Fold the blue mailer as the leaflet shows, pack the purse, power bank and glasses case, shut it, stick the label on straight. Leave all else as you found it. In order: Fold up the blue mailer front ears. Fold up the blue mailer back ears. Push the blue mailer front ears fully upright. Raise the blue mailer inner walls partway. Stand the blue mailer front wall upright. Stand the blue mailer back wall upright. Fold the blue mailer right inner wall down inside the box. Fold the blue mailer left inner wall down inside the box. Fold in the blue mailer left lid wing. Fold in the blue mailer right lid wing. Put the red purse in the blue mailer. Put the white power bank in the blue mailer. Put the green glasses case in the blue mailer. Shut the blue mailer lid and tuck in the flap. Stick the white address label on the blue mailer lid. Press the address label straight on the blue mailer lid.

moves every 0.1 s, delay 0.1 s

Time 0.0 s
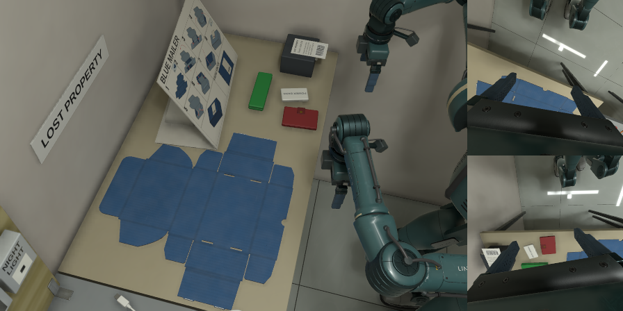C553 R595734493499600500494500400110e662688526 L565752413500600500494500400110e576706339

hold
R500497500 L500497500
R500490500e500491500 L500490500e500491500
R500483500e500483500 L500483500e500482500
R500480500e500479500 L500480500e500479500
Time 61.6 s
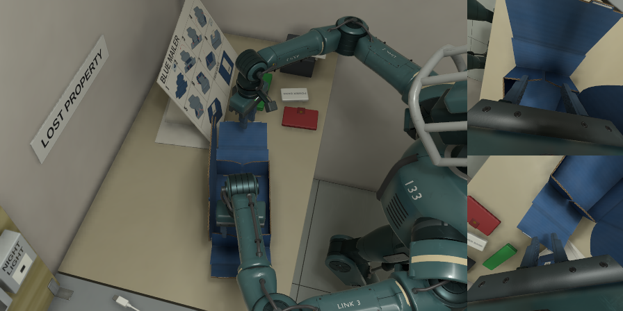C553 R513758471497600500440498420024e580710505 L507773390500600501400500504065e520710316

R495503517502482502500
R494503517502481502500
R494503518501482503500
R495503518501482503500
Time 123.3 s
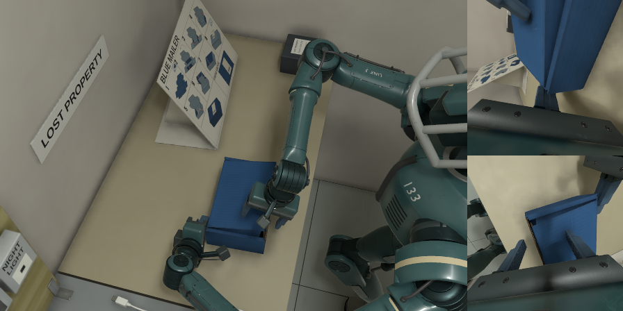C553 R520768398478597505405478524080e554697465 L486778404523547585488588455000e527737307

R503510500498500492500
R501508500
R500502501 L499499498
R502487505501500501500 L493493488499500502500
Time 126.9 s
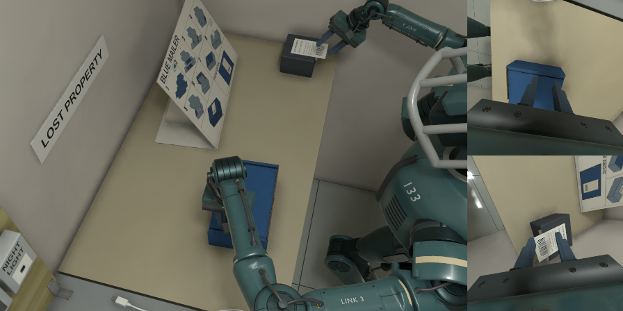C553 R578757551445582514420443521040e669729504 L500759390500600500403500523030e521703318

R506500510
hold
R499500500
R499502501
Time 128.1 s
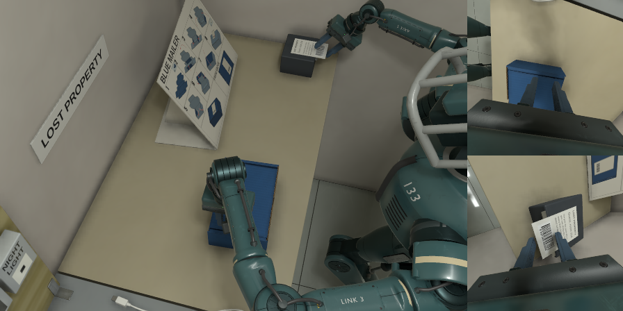C553 R577770561444582515421443522036e666728506 L500759390500600500403500523030e521703317

R497489501
R497491501501500500481
R498495500 L500501500
hold
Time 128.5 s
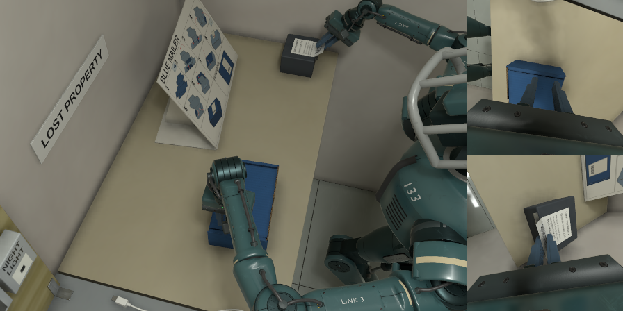C553 R575766561445582515421443522004e665727507 L500759390500600500403500523030e521703317

hold
R500498500 L500500500
R498492501
R495484501
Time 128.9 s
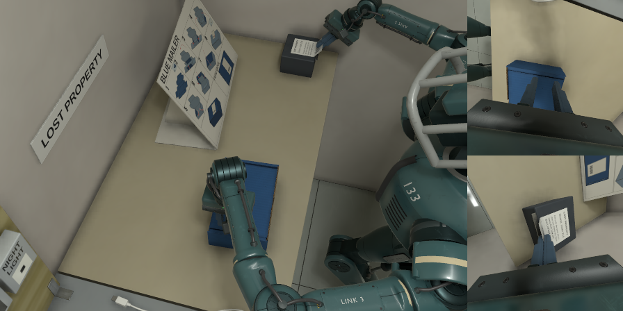C553 R575766561445582515421442522000e665727507 L500759390500600500403500523030e521703317

R492479502
R492476503e490497506
R492474503
R490471503
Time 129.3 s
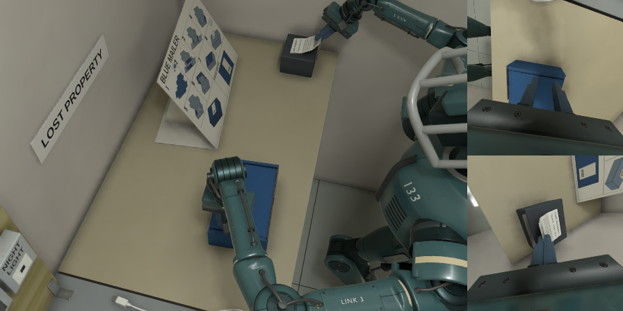C553 R573758562445582515421443522000e662725509 L500759390500600500403500523030e521703317

R488466503
R487461504
R492472503
R497490501
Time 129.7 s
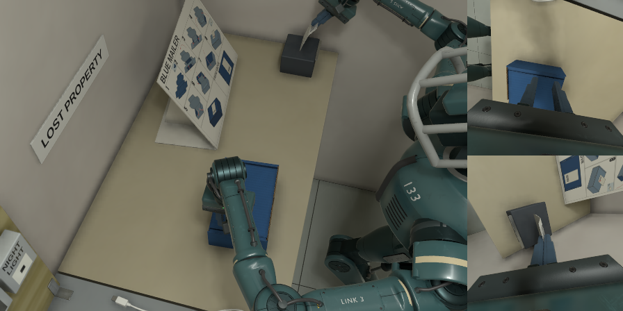C553 R568743563444582515421442522000e656721513 L500759390500600500403500523030e521703317

hold
hold
R490501481501500502500
R479502462501500503500e505507497
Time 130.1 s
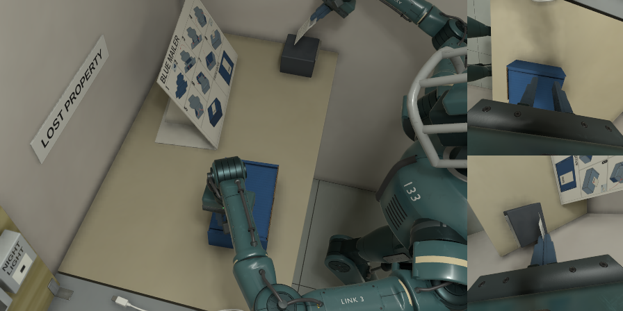C553 R567741564444582515421442522000e655720513 L500759390500600500403500523030e521703317

R475502454501499504500e505507497
R475502454501499504500e501503499
R476503455500499504500
R475503455500499505500
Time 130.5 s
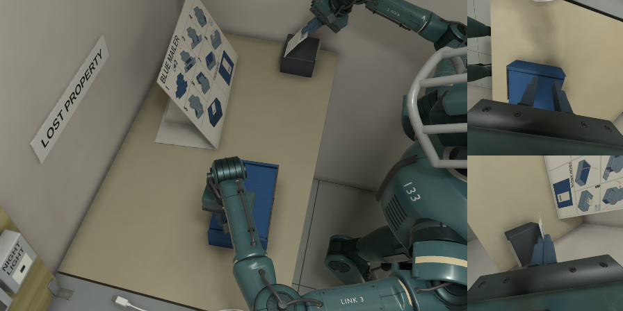C553 R557742546440579516424438520000e657722512 L500759390500600500403500523030e521703317

R475503454501499504500
R476502454501499504500
R476502455501499504500
R475502455500499504500
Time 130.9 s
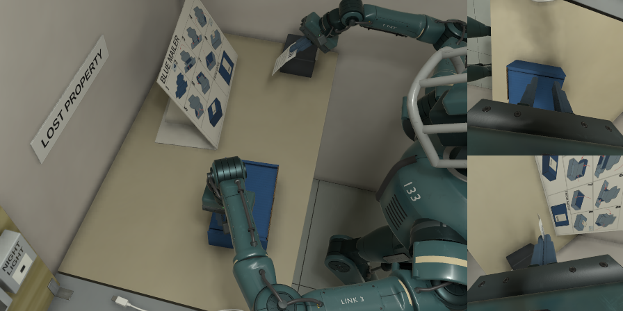C553 R548743529436575517427434518000e655719514 L500759390500600500403500523030e521703317

R475502455500499504500
R476503456501499504500
R478503455501499505500
R480502454501499505500
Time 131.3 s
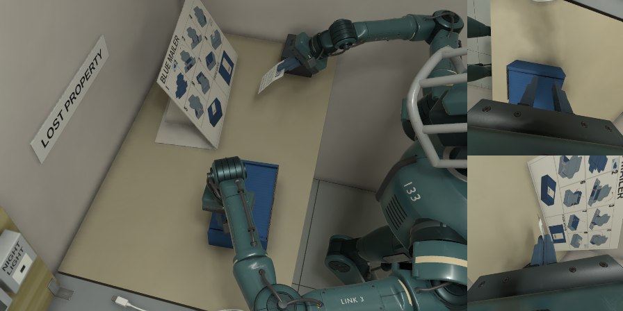C553 R536744508431570517431429516000e646714517 L500759390500600500403500523030e521703317

R482502453501500504500
R483502453501500504500e459480503
R485503452500499504500e455478499
R486502453501499504500
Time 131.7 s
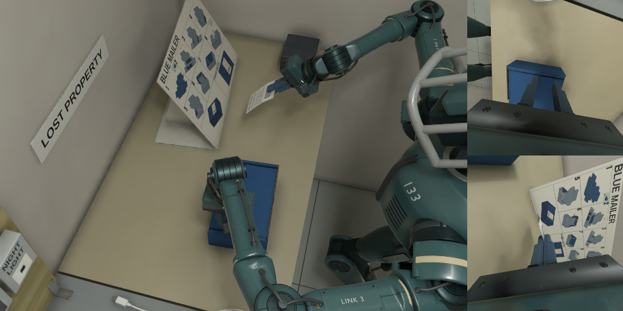C553 R527745488427566517436425515000e631707519 L500759390500600500403500523030e521703317

R488503452501499504500
R488502450501499504500
R489502450500500504500
R490502451500500504500e441488477
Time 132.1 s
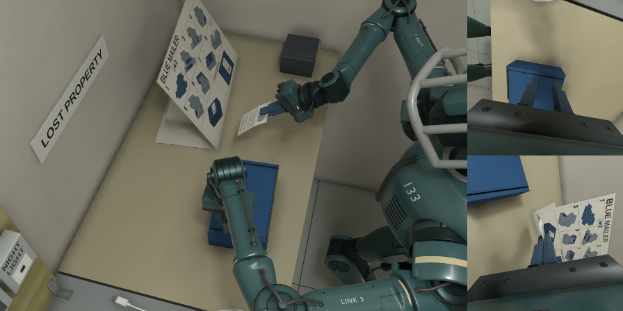C553 R522746467423561517440421512000e609699516 L500759390500600500403500523030e521703317

R492502451501499505500e443490472
R494502450501499505500e444494467
R496503449501499504500e446499463
R497502449501499504500e449501457
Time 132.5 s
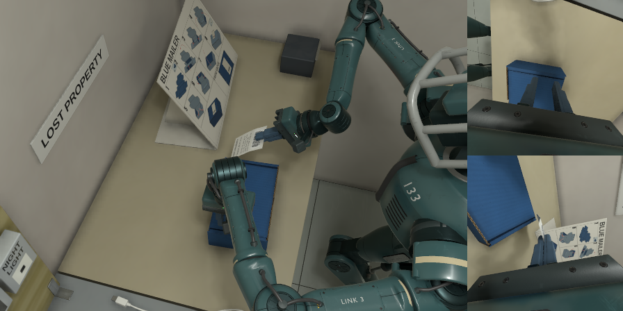C553 R518747445419555517446417512000e584695505 L500759390500600500403500523030e521703317

R497502449501499504500e453503453
R497502452501499504500e460505452
R498502470e477503470
R500500489500499501500
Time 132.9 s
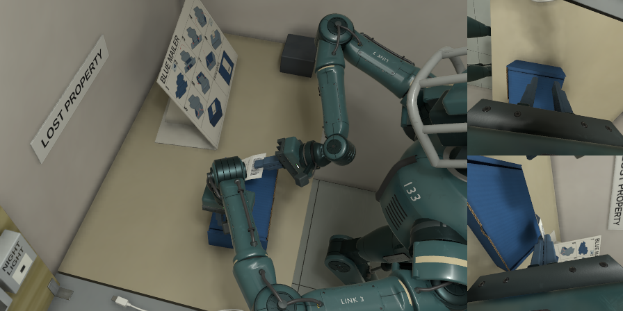C553 R517748424416551517450414510000e564697486 L500759390500600500403500523030e521703317

hold
R500500501
hold
hold
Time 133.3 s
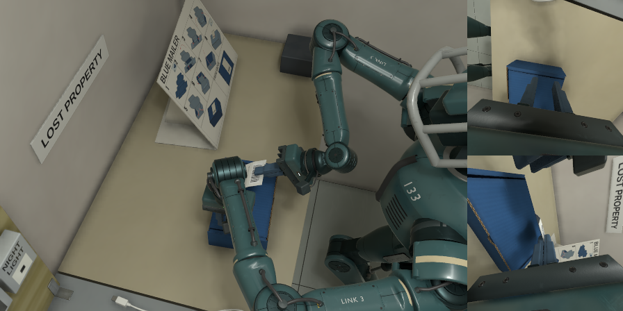C553 R517748421415550516451413510000e562697483 L500759390500600500403500523030e521703317

R494514503
R489526505 L500500503
R493524504 L502503517500499500500
R502514500 L504505531500498500500
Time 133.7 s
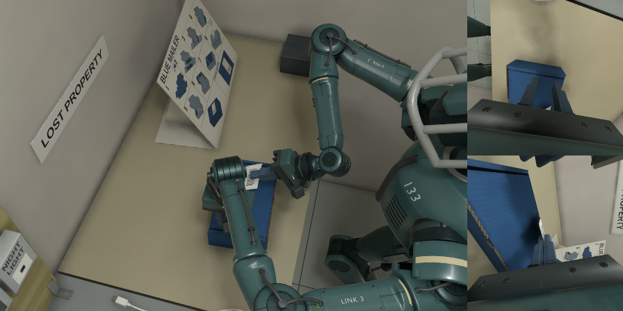C553 R514754422415550516451413510000e562700484 L500759390500600500403500523030e521703318

R507510499 L506506539500497500500
R507512499 L505506540500497500500
R506512499 L505507540500498500500e500502540
R506512499 L506509539500499500500e502503539
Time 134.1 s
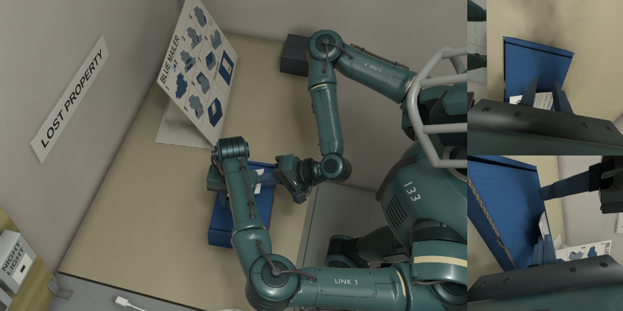C553 R516760422415550516451413510000e561704483 L503762407500600500402500519030e519704332

R506512499 L507512538e504505537
R504511499 L506515534e505508534
R502508499 L504516522
R500505500 L501516508
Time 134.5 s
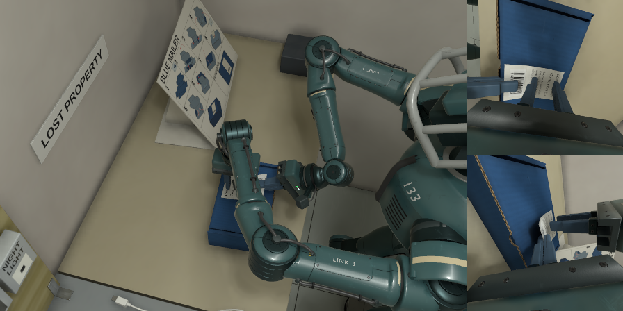C553 R518765421415550516451413510000e560707482 L505767422501600499402501519030e521706348

R499503500 L500514500
R498502500500500500513 L499510499
L499507499500499500500
L500506499
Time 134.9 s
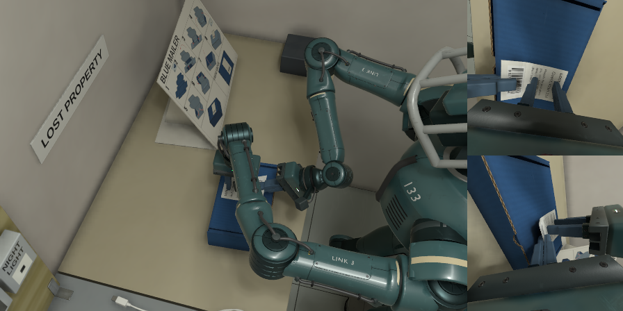C553 R518766421415551516450414510000e559709481 L505771423500600500402500519030e521709350

hold
R502499500 L499505499500500501500
R510495498500500499500 L499505499500500504500
R519490497500500497500 L499506499501500507500
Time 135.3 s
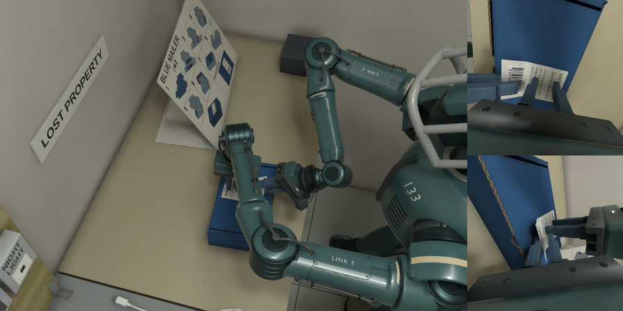C553 R518766421415550516451413510013e560708481 L506771423499600500402499518030e521709350

R524489496499500494500e500490497
R525493496498500491500e500483497 L500504499
R527497495498500488500e500483496 L501500498
R530499494498501485527e500489498 L505495498
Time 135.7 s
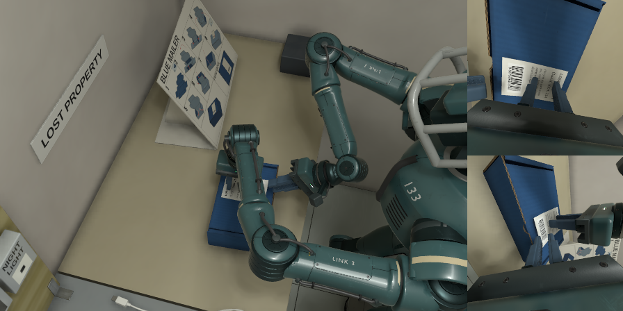C553 R529762420420559515443419511013e559704481 L506771423494600501402494518030e521708349

R532499494497501483500e502493501 L521495495500500501500
R531499494497500484500 L535498493500500502500e498493489
R519500497498500490500 L528505494e499495493
R507501499 L513509498e500500499
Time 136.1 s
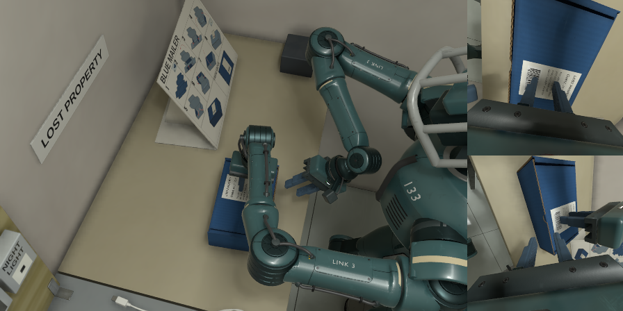C553 R541761417435575512426434514038e560700481 L515770421492600501402492518030e520707346

L502509500
R499499500500500500500 L500503499
L499488495500500499500
L497471488500500498530
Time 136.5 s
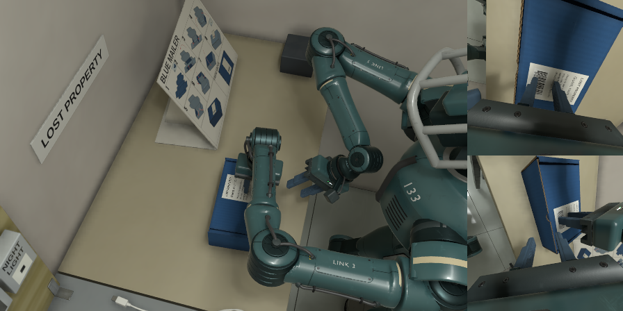C553 R542762417437576512425435515040e560701481 L517771420492600501402492518030e520707345

L493466475500500498500
L490473462499500497500
L487478455499500497500
L487479454499500497500e502491457
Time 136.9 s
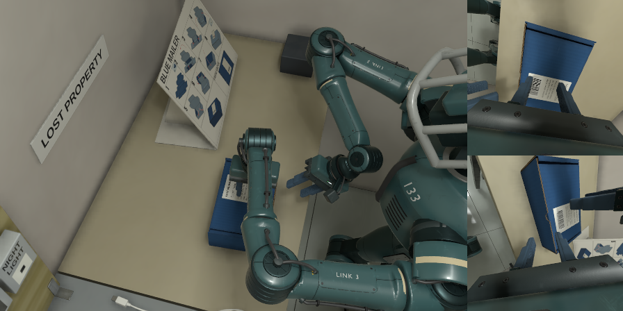C553 R542762417437576512425435515040e560701481 L513759408496600501402496518053e520702335

L488479454500500497500e505490458
L489481457499500497500e507491460
L493488473e505496476
L498496491
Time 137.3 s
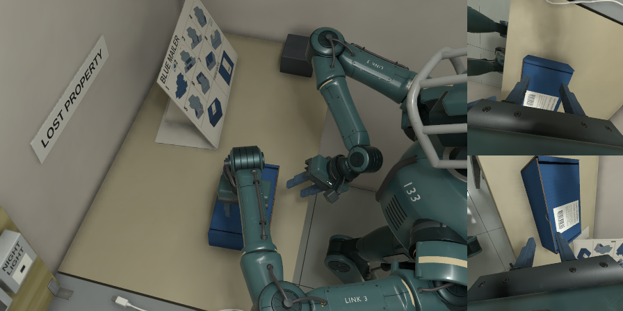C553 R542761417437576512425435515040e560701481 L508750390500600500402500518060e521698317

hold
R500500500 L500501501500500500500
hold
L499500500
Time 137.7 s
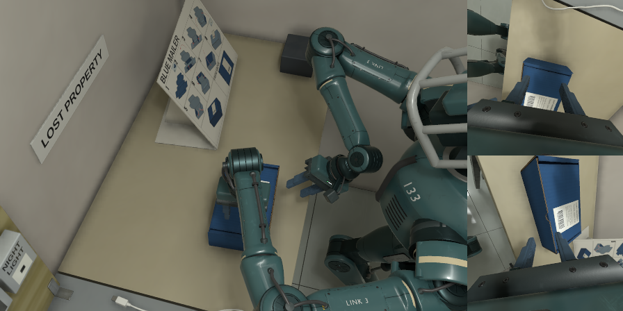C553 R542762417437576512425435515040e560701481 L508750389500600500402500518060e522698315

hold
L500500500
hold
hold
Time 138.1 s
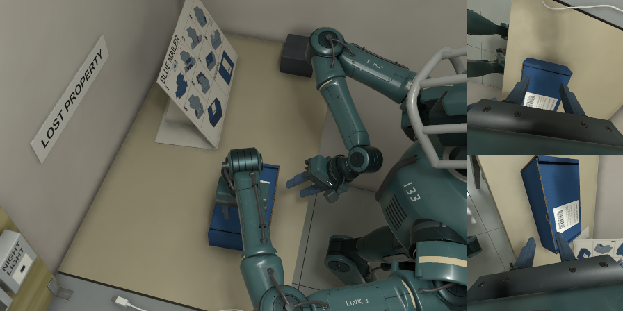C553 R542762417437576512425435515040e560701481 L508750389500600500402500518060e522698315

hold
hold
hold
hold
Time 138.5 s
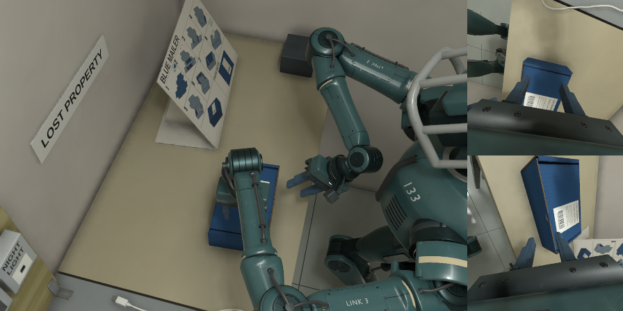C553 R542762417437576512425435515040e560701481 L508750389500600500402500518060e522698315

hold
hold
hold
hold
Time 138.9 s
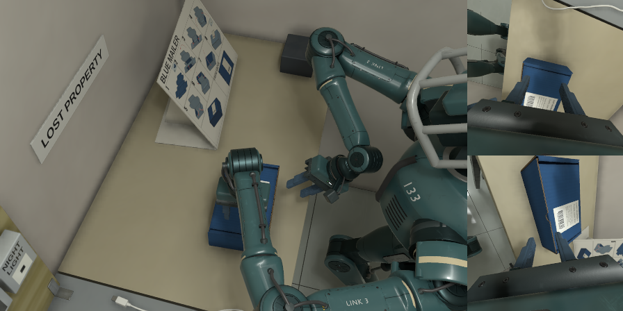C553 R542762417437576512425435515040e560701481 L508750389500600500402500518060e522698315

done
